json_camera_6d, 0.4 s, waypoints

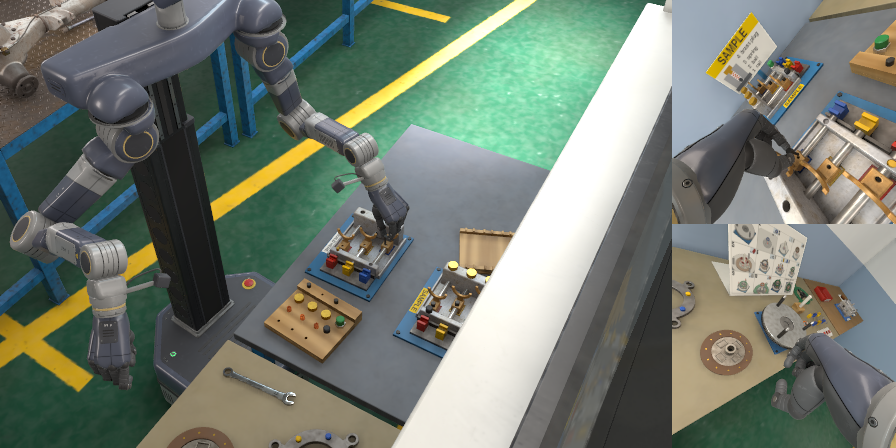R -397 289 1321, 2 70 71, 8 71 -70, 10, tips 18 29 106, 18 65 108, 6 43 74, -10 40 66, -21 39 59. L 131 27 1769, 4 69 73, -65 -53 54, 0, tips 16 -37 124, 16 -56 125, 6 -45 63, -10 -43 56, -22 -42 51. Base. Camera 1358, -2 -70 -71
{"right": {"position": [-0.397, 0.289, 1.321], "rotation": [0.996, -0.072, 0.043, 0.082, 0.708, -0.701], "gripper": 0.010, "thumb": [0.018, 0.029, 0.106], "index": [0.018, 0.065, 0.108], "middle": [0.006, 0.043, 0.074], "ring": [-0.010, 0.040, 0.066], "little": [-0.021, 0.039, 0.059]}, "left": {"position": [0.131, 0.027, 1.769], "rotation": [-0.757, 0.494, -0.429, -0.653, -0.533, 0.538], "gripper": 0.000, "thumb": [0.016, -0.037, 0.124], "index": [0.016, -0.056, 0.125], "middle": [0.006, -0.045, 0.063], "ring": [-0.010, -0.043, 0.056], "little": [-0.022, -0.042, 0.051]}, "base": [0.000, 0.000, 0.000]}

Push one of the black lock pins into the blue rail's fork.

{"right": {"position": [-0.396, 0.289, 1.321], "rotation": [0.996, -0.072, 0.044, 0.082, 0.708, -0.702], "gripper": 0.010, "thumb": [0.018, 0.029, 0.106], "index": [0.018, 0.065, 0.108], "middle": [0.006, 0.043, 0.073], "ring": [-0.010, 0.040, 0.066], "little": [-0.021, 0.039, 0.059]}, "left": {"position": [0.133, 0.027, 1.773], "rotation": [-0.754, 0.510, -0.414, -0.652, -0.506, 0.564], "gripper": 0.000, "thumb": [0.018, -0.057, 0.117], "index": [0.019, -0.037, 0.117], "middle": [0.006, -0.045, 0.063], "ring": [-0.010, -0.043, 0.056], "little": [-0.021, -0.042, 0.051]}, "base": [0.000, 0.000, 0.000]}
